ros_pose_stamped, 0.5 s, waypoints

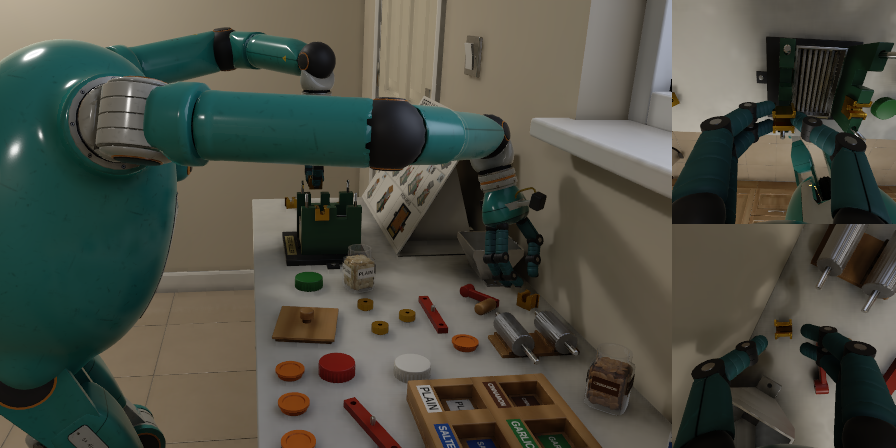R 636 -374 876, 14 -34 -93, -98 -17 -8, 36, tips 0 -27 145, 12 26 147, -12 26 146. L 460 47 957, 0 0 -100, -35 -94 0, 16, tips 0 16 144, 12 -18 146, -12 -17 145. Base. Camera -103 -1102 1284, 45 84 -32, 89 -46 2
right_pose: {position: {x: 0.6362, y: -0.3737, z: 0.8756}, orientation: {x: 0.748, y: -0.637, z: 0.168, w: 0.088}}
right_gripper: {position: 0.0358}
right_thumb: {thumb_x: 0.0000, thumb_y: -0.0270, thumb_z: 0.1452}
right_index: {index_x: 0.0115, index_y: 0.0262, index_z: 0.1467}
right_middle: {middle_x: -0.0115, middle_y: 0.0256, middle_z: 0.1462}
left_pose: {position: {x: 0.4598, y: 0.0467, z: 0.9566}, orientation: {x: -0.984, y: 0.179, z: 0.001, w: 0.001}}
left_gripper: {position: 0.0159}
left_thumb: {thumb_x: 0.0000, thumb_y: 0.0158, thumb_z: 0.1438}
left_index: {index_x: 0.0115, index_y: -0.0175, index_z: 0.1456}
left_middle: {middle_x: -0.0115, middle_y: -0.0169, middle_z: 0.1452}
base: {forward: 0.0000, left: 0.0000, turn_left: 0.000}

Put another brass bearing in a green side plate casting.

right_pose: {position: {x: 0.6380, y: -0.3726, z: 0.8758}, orientation: {x: 0.747, y: -0.636, z: 0.173, w: 0.087}}
right_gripper: {position: 0.0360}
right_thumb: {thumb_x: 0.0000, thumb_y: -0.0262, thumb_z: 0.1453}
right_index: {index_x: 0.0115, index_y: 0.0255, index_z: 0.1467}
right_middle: {middle_x: -0.0115, middle_y: 0.0256, middle_z: 0.1461}
left_pose: {position: {x: 0.4595, y: 0.0466, z: 0.9570}, orientation: {x: -0.984, y: 0.179, z: 0.001, w: 0.001}}
left_gripper: {position: 0.0009}
left_thumb: {thumb_x: 0.0000, thumb_y: -0.0099, thumb_z: 0.1300}
left_index: {index_x: 0.0115, index_y: 0.0055, index_z: 0.1356}
left_middle: {middle_x: -0.0115, middle_y: 0.0041, middle_z: 0.1362}
